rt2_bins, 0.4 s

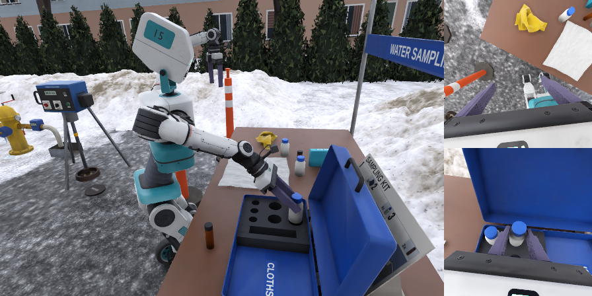R 322 -634 117, 56 -43 -70, -61 -79 0, 44. L 386 213 385, 0 0 -100, 0 -100 0, 128. Base. Camera -165 -1213 667, 34 85 -42, 92 -39 -5

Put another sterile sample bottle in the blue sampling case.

0 128 128 120 128 128 128 176 128 128 128 128 128 128 0 128 128 128
